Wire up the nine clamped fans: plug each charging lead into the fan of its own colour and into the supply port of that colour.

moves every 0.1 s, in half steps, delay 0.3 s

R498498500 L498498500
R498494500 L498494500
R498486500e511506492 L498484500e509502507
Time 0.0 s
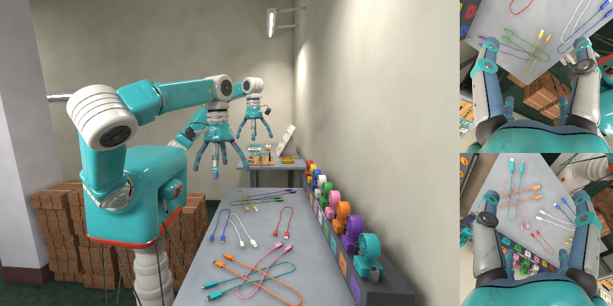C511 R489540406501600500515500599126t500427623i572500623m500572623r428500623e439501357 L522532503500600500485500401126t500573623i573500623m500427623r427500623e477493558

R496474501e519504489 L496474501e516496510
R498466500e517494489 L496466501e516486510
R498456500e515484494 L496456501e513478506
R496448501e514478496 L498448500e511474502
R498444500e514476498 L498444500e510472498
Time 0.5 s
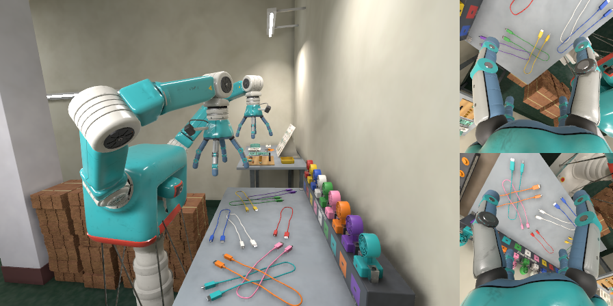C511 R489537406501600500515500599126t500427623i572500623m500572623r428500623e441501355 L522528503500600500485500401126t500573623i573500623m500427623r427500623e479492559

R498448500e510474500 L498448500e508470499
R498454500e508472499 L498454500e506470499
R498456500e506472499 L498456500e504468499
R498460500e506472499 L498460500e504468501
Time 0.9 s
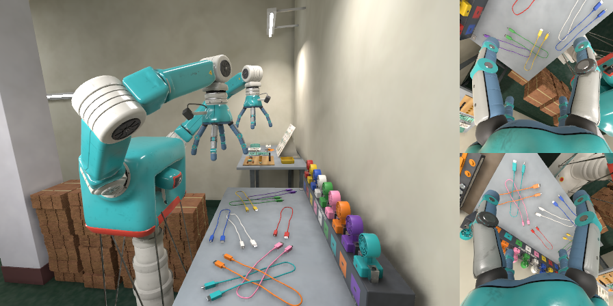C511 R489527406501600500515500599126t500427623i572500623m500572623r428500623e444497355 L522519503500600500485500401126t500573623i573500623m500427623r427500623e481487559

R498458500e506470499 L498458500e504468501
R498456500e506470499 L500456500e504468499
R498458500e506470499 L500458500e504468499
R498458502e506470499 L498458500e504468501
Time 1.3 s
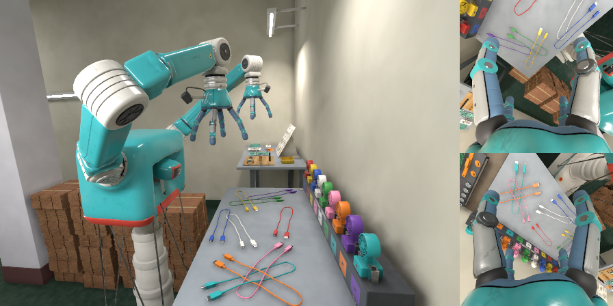C511 R489517406500600500515500599126t500427623i572500623m500572623r428500623e446489355 L522508503500600500485500401126t500573623i573500623m500427623r427500623e482478559

R500456502e506470499 L498456500e504466501
R500454500e506470499 L498454500e504466499
R498456498e506470499 L498456500e504468499
R498458500e506472499 L498458500e504468499
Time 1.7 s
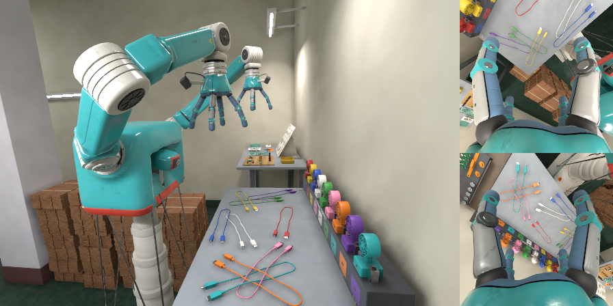C511 R489508406501600500515500599126t500427623i572500623m500572623r428500623e447482355 L522499503500600500485500401126t500573623i573500623m500427623r427500623e483471558

R498458502e508472501 L498460500e506470499
R498458500e508474501 L498456500e506470499
R498458498e508476499 L498458500e506470499
R498460500e510476500 L498460500e506472499
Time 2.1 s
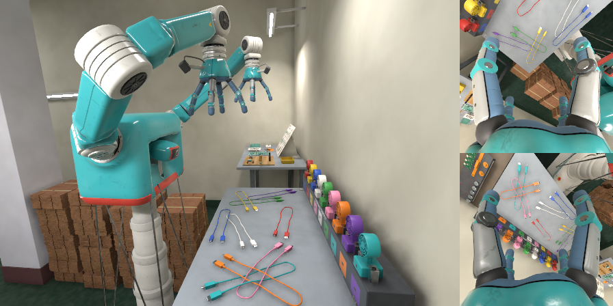C511 R489499406501600500515500599126t500427623i572500623m500572623r428500623e449476356 L522490503500600500485500401126t500573623i573500623m500427623r427500623e484464558

R498464502e510478498 L498464500e508474501
R498474500e505478495 L498474500e511478504
R498484500 L498484500e509492505
Le506502501
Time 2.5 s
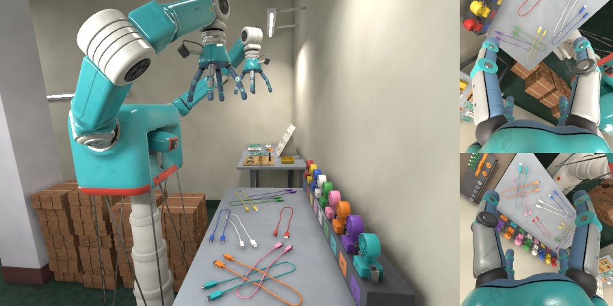C511 R489490406501600500515500599126t500427623i572500623m500572623r428500623e451470356 L522482503500600500485500401126t500573623i573500623m500427623r427500623e486458558

R498496500
L498496500
hold
hold
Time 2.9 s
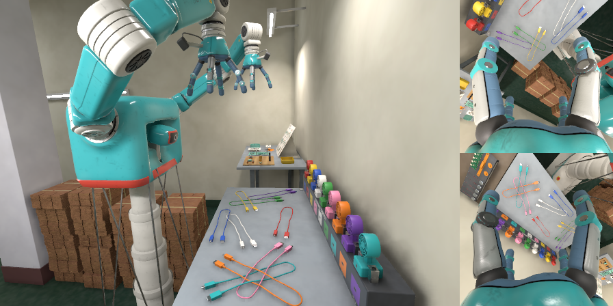C511 R489488406501600500515500599126t500427623i572500623m500572623r428500623e451468355 L522480503500600500485500401126t500573623i573500623m500427623r427500623e487457559

B503500500
B515500501
L502498500 B530500502
B542500503
B547500504
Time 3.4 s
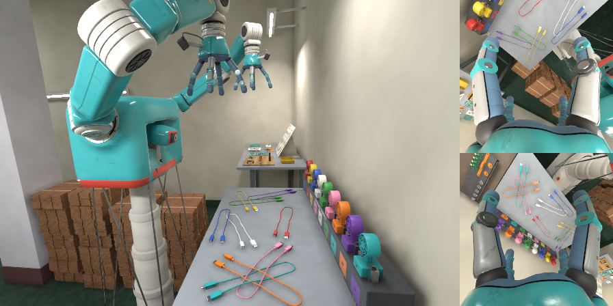C511 R490488406501600500515500599126t500427623i572500623m500572623r428500623e454468355 L523479503501600500485500401126t500573623i573500623m500427623r427500623e490457558

B544500504
B534501503
B518501501
hold
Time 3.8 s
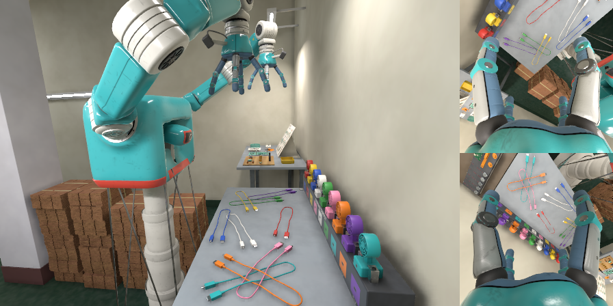C511 R507488404500600500515500599126t500427623i572500623m500572623r428500623e469468353 L540480501500600500485500401126t500573623i573500623m500427623r427500623e504457556

hold
hold
hold
hold
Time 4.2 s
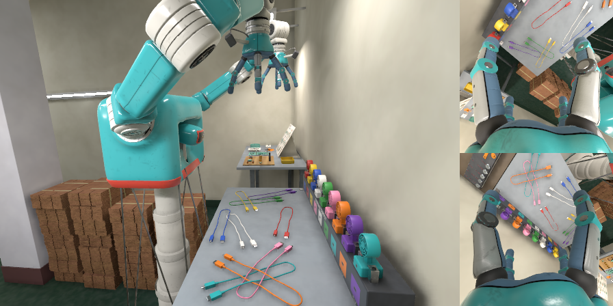C511 R516488403500600500514500599126t500427623i572500623m500572623r428500623e479468352 L548480501500600500486500401126t500573623i573500623m500427623r427500623e511457556

hold
hold
hold
hold
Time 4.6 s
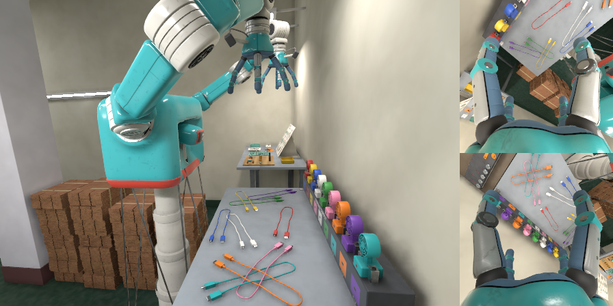C511 R517488403500600500514500599126t500427623i572500623m500572623r428500623e478468352 L549480500500600500485500401126t500573623i573500623m500427623r427500623e512457555

B500500500
E500512
E501539
L496496501 E502572
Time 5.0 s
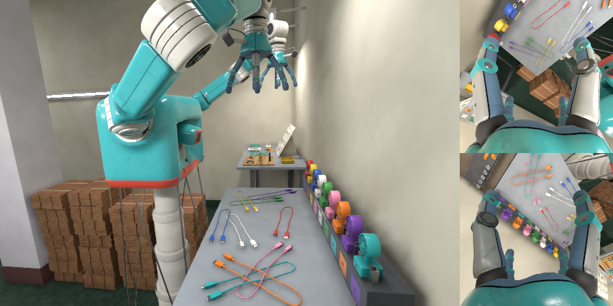C511 R516488403501600500514500599126t500427623i572500623m500572623r428500623e478468352 L548480500500600500485500401126t500573623i573500623m500427623r427500623e512457555

E503598
E503607
E502595
E501564
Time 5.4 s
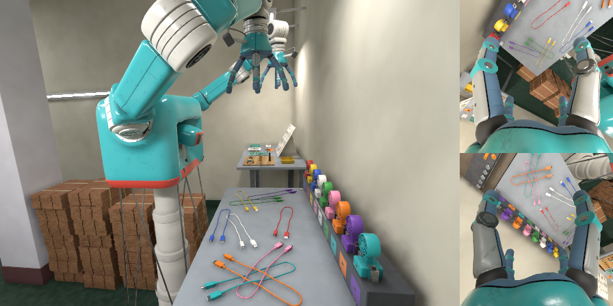C511 R516488403501600500514500599126t500427623i572500623m500572623r428500623e478468352 L548479500500600500485500401126t500573623i573500623m500427623r427500623e512457555

hold
hold
hold
hold
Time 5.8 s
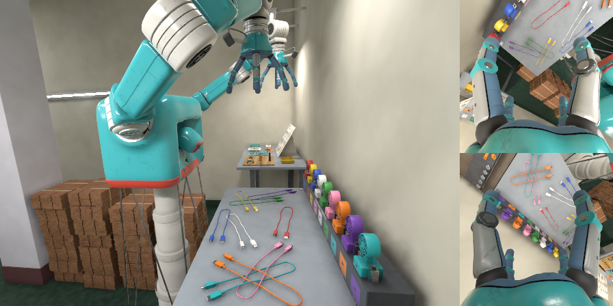C511 R516488403501600500514500599126t500427623i572500623m500572623r428500623e478468352 L548479500500600500485500401126t500573623i573500623m500427623r427500623e512457555

hold
hold
hold
B500500508
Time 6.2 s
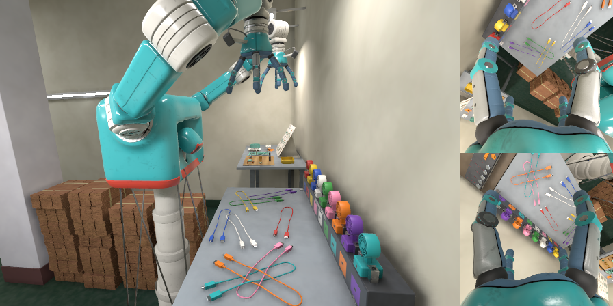C511 R516488403501600500514500599126t500427623i572500623m500572623r428500623e478468352 L548479500500600500485500401126t500573623i573500623m500427623r427500623e512457555

B500500522
B500500535
L496496504 B500501535
B500503522
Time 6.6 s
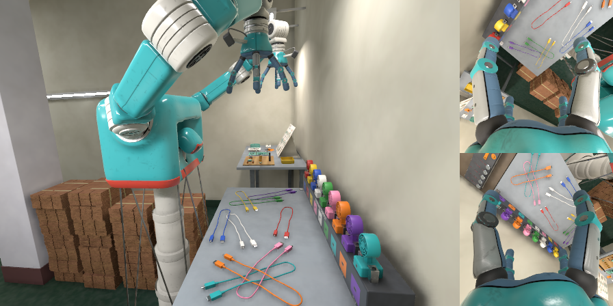C511 R516488403501600500514500599126t500427623i572500623m500572623r428500623e479468352 L548479500500600500486500401126t500573623i573500623m500427623r427500623e512457556

hold
L498498496
L494496498
hold
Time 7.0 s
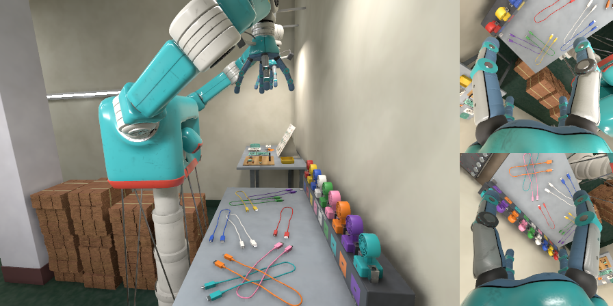C511 R522488410500600500505500600126t500427623i572500623m500572623r428500623e489468356 L546479510500600500494500400126t500573623i573500623m500427623r427500623e504457562

hold
hold
hold
hold
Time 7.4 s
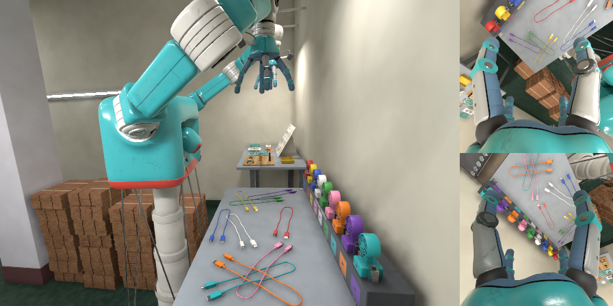C511 R521488410501600500505500600126t500427623i572500623m500572623r428500623e489468356 L545479510500600500494500400126t500573623i573500623m500427623r427500623e504457561

B500500500
Li505500498r495500498
Li512500494r488500494
Li516500491r484500491
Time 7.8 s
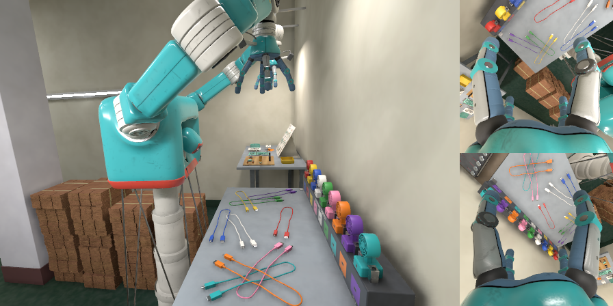C511 R522488410501600500505500600126t500427623i572500623m500572623r428500623e489468356 L545479510500600500494500400126t500573623i573500623m500427623r427500623e504457561

Li514500492
Li511500492r489500492
Li509500493r490500492
hold
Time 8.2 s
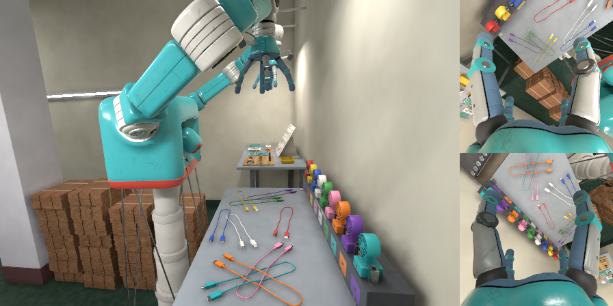C511 R522488410501600500505500600126t500427623i572500623m500572623r428500623e489468356 L545479510500600500494500400126t500573623i585500617m500427623r415500617e504457561

hold
Li502500498
L498500496498500500500
L495508488496500502500
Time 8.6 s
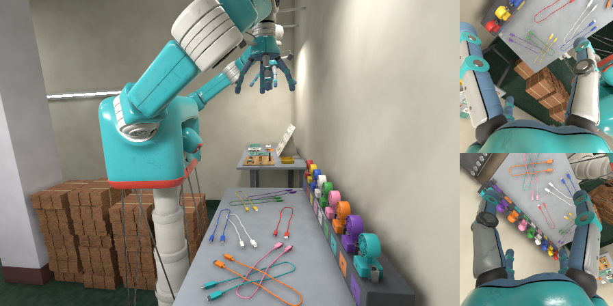C511 R522488410501600500505500600126t500427623i572500623m500572623r428500623e489468356 L545479510500600500494500400126t500573623i595500610m500427623r405500609e504457561

L495516480492500504500e502504500
L493524470488500507500e502504500
L488532460484500511500e504506502
L486542453481498515500e508510502
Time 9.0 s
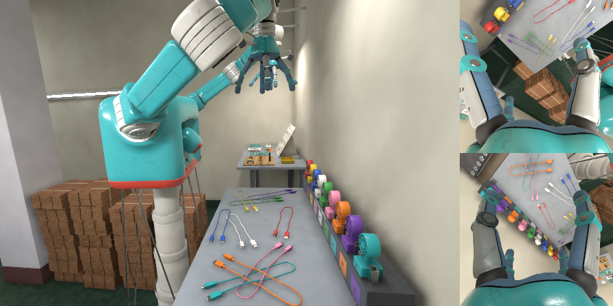C511 R522488410501600500505500600126t500427623i572500623m500572623r428500623e489468356 L545480509499600499494499400126t500573623i596500609m500427623r404500608e505457561

L482546445477496517500e508514502
L477552437473492521500e508516502
L471554433471488525500e508516504
L467554429469482529500e510518504
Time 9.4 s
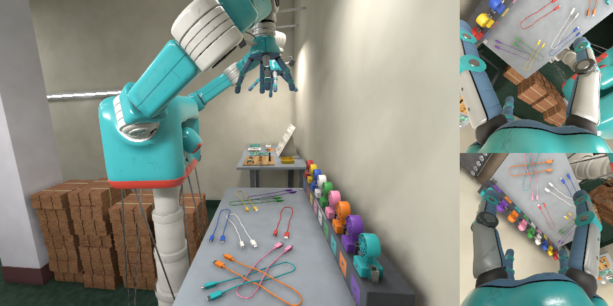C511 R522488410501600500505500600126t500427623i572500623m500572623r428500623e489468356 L543488500492599488496487401126t500573623i596500608m500427623r404500608e505458561

L467554429467474535500e510520504
L469554429468468541500e510522506
L473552431470460545500e510524506
L479552435472452547500e510524506
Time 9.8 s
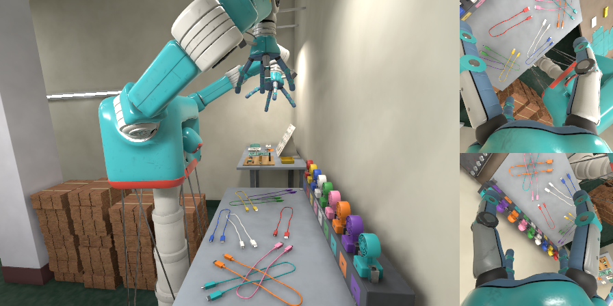C511 R522488410501600500505500600126t500427623i572500623m500572623r428500623e489468356 L536501483473589463512465407126t500573623i596500608m500427623r404500608e508463562

L490556442476444551500e510526508
L502560454482436555500e510526508
L515570465488428557500e510528508
L525578477494424556500e508526506
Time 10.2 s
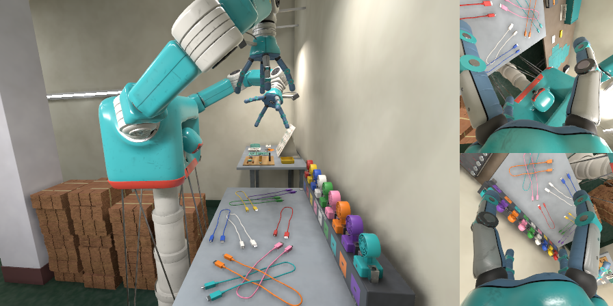C511 R522488410501600500505500600126t500427623i572500623m500572623r428500623e489468356 L531512469463569438548458423126t500573623i596500608m500427623r404500608e510467562

L530584491502422554500e506522506
L528586503508424550500e506518500
L522584511514426543500e506512496
L513582519520430539500e506506492
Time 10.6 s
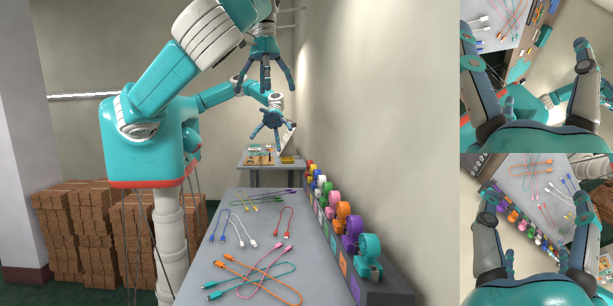C511 R522488410501600500505500600126t500427623i572500623m500572623r428500623e489468356 L534527461477549416592483464126t500573623i596500608m500427623r404500608e512472563

L501582532526436535500e504502492
L490586546533442533500e504500490
L477588561539446532500
L463584572541452532500e503500486
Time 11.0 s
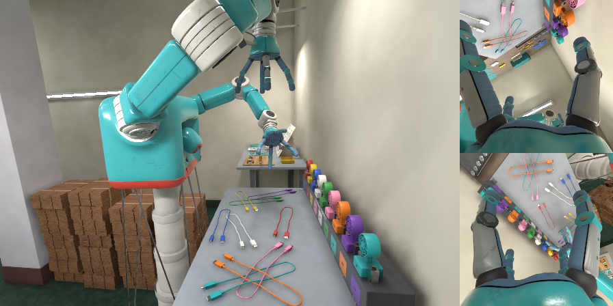C511 R522488410501600500505500600126t500427623i572500623m500572623r428500623e489468356 L540549464509557419595520525126t500573623i596500608m500427623r404500608e513475562

L451578580543458530500e502500490
L444568586545464528500e502500490
L440554585545470526500e502498490
L439542579543476524500e504500490
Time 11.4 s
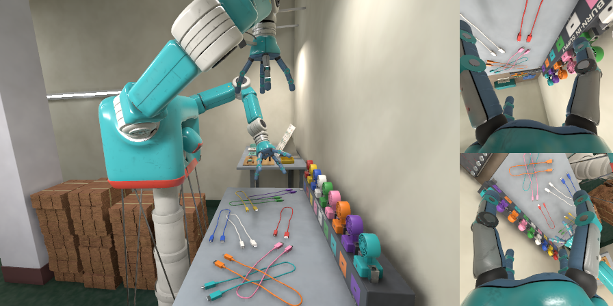C511 R522488410501600500505500600126t500427623i572500623m500572623r428500623e489468356 L535566476520579441574527561126t500573623i596500608m500427623r404500608e514476561

L439532573539480522500e504500490
L445522564533484519500e502500492
L452514554527488517500e502500494
L464506542521490513500e500500496
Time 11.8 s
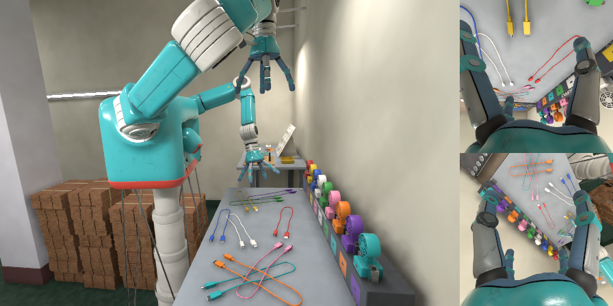C511 R522488410501600500505500600126t500427623i572500623m500572623r428500623e489468356 L521580498511597479551513585126t500573623i596500608m500427623r404500608e514476559

L475502527514494507500e502502496
L487500515508498504500
L494498504
hold
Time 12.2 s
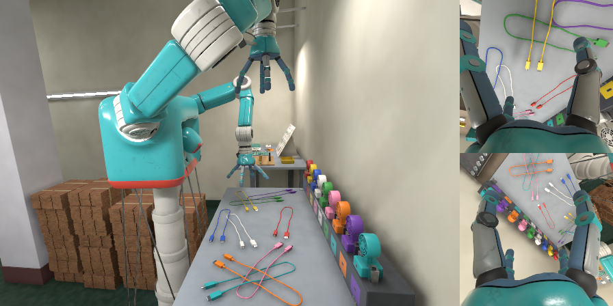C511 R522488410501600500505500600126t500427623i572500623m500572623r428500623e489468356 L512584509501600498542502591126t500573623i596500608m500427623r404500608e514476558

L498498498500500500500
hold
L494502500t500494500m500506500
L480522501t500488500m500512500
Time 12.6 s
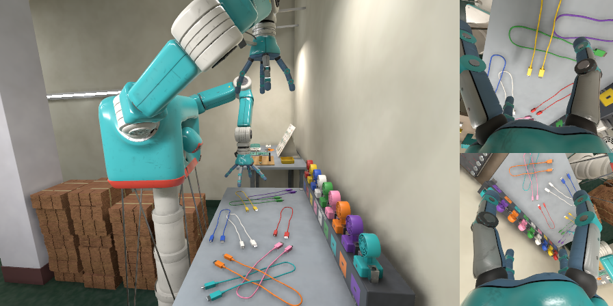C511 R522488410501600500505500600126t500427623i572500623m500572623r428500623e489468356 L511584510500600500541500591126t500573623i596500608m500427623r404500608e515476558

L464542502t500488500m500512500
L454556504t500490500m500511500
L450560504t500493500m500511500
L454554504t500495500m500511500
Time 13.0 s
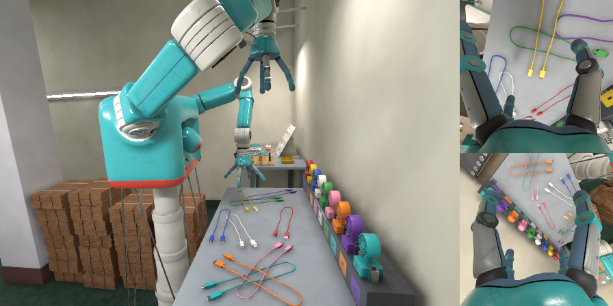C511 R522488410501600500505500600126t500427623i572500623m500572623r428500623e489468356 L509586510500600500541500591120t500567624i596500608m500433624r404500608e515477557

L466540503t500495500m500511500
L482518501t500495500m500511499
Lt500493500m500511496
L498498500t500492499m500512492
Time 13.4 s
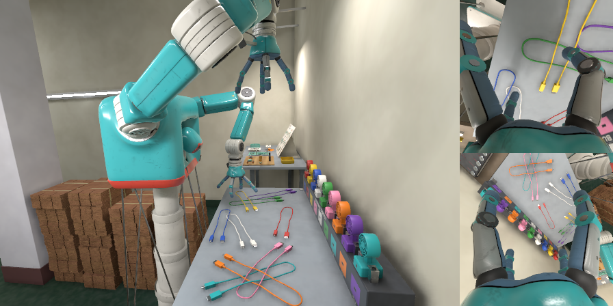C511 R522488410501600500505500600126t500427623i572500623m500572623r428500623e489468356 L499600511500600500541500591093t500555624i596500608m500448623r404500608e519494556

Lt500492500m500513489
Lt500492497m500512491
Lt500492495m500511495
Lt500490492m500511498
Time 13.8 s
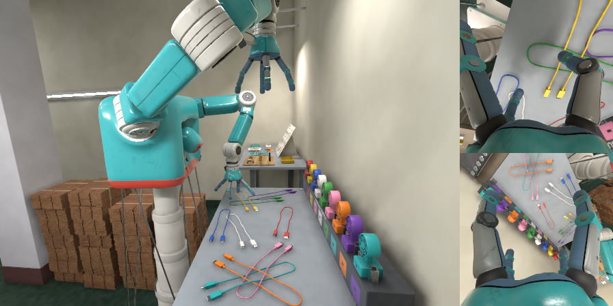C511 R522488410501600500505500600126t500427623i572500623m500572623r428500623e489468356 L497601511500600500541500591074t500548623i596500608m500461620r404500608e519495556

Lt500488490m500513499
Lt500489493m500512500
Lt500492496m500505500
Lt500494499m500505500
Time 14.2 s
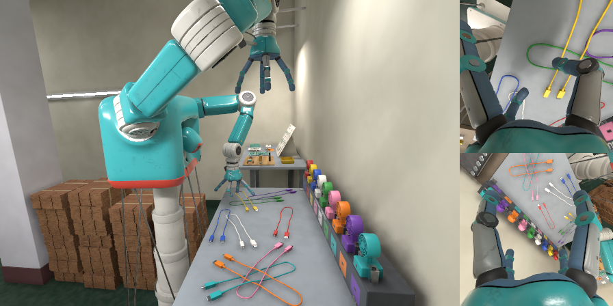C511 R522488410501600500505500600126t500427623i572500623m500572623r428500623e489468356 L497601511500600500541500591050t500537618i596500608m500474611r404500608e519495556

Lt500495500
Lt500495500
Lt500493500
hold
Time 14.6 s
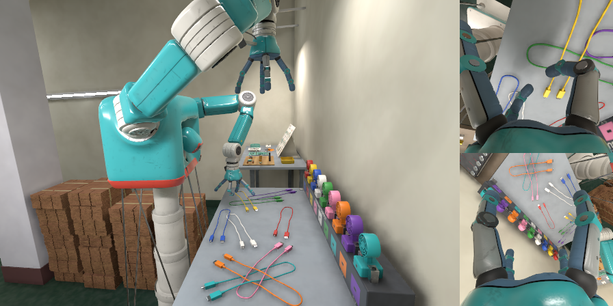C511 R522488410501600500505500600126t500427623i572500623m500572623r428500623e489468356 L497601511500600500541500591029t500526612i596500608m500484611r404500608e519495556

Lt500495500
Lt500495500
Lt500499499m500502499
Lt500497497i497500502m500506496r502500502
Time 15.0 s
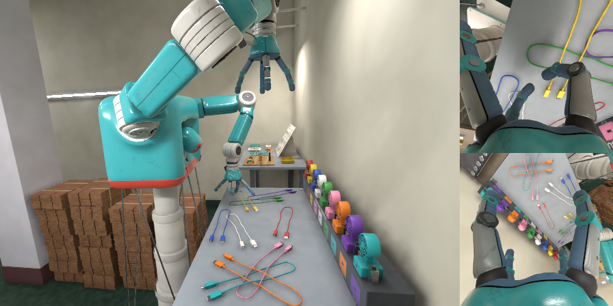C511 R522488410501600500505500600126t500427623i572500623m500572623r428500623e489468356 L497601511500600500541500591018t500518612i596500608m500486611r404500608e519495556

Lt500498499i500500501m500503499r500500501
Lt500498501m500499501
hold
hold
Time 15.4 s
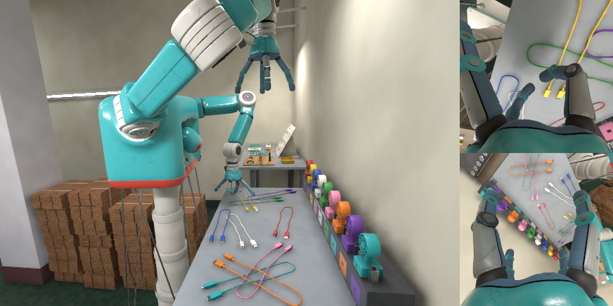C511 R522488410501600500505500600126t500427623i572500623m500572623r428500623e489468356 L497601511500600500541500591014t500515611i596500609m500488610r404500608e519495556

Lr498500498
Lm500499500
hold
hold
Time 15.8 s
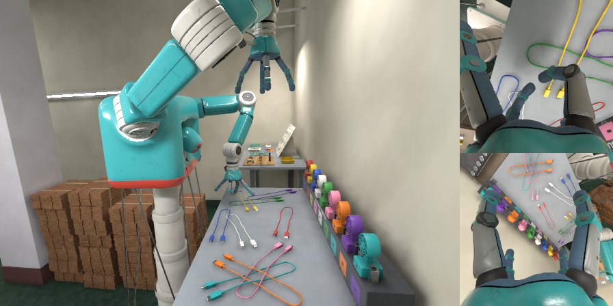C511 R522488410501600500505500600126t500427623i572500623m500572623r428500623e489468356 L497601511500600500541500591012t500513611i596500609m500488611r406500610e519495556

hold
hold
hold
hold
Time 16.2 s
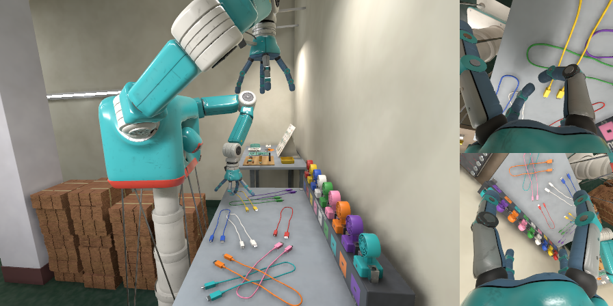C511 R522488410501600500505500600126t500427623i572500623m500572623r428500623e489468356 L497601511500600500541500591013t500513612i596500609m500487611r405500610e519495556

hold
hold
hold
hold
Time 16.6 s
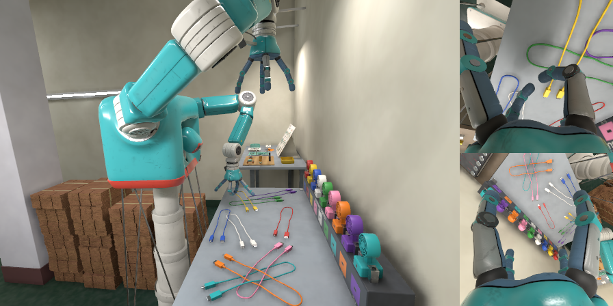C511 R522488410501600500505500600126t500427623i572500623m500572623r428500623e489468356 L497601511500600500541500591013t500513612i596500609m500487611r405500610e519495556

hold
hold
L496514500
L490538498
